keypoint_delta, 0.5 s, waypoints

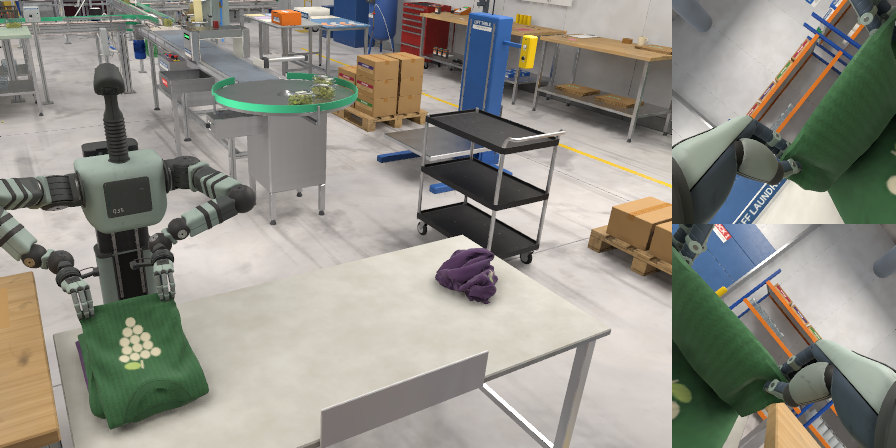R -638 925 1353, 38 77 -52, 47 -64 -61, 1, tips 16 28 105, 17 44 106, 4 41 107, -11 38 102. L -463 928 1445, 22 77 -60, -24 64 73, 3, tips 11 -26 105, 18 -42 105, 4 -42 107, -11 -40 103. Base. Camera 1925, 1 43 90, 100 -2 0

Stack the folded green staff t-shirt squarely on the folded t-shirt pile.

R463582575499493491494498496t500532484i498480490m501488493r500500500 L457582574508495495507500503t506466484i497519490m500512493r501501500 B500500500
